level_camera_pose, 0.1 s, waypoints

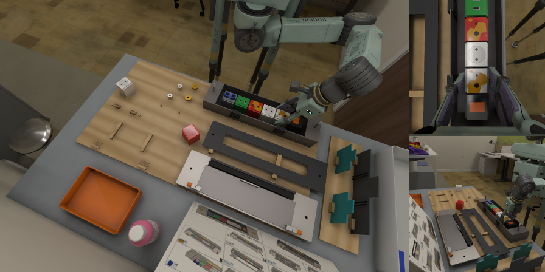R 292 564 347, -31 94 13, 40 0 92, 44. Base. Camera 624, 3 90 42, 100 -4 0
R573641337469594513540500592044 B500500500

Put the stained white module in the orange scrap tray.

R573641337469594513540500592040
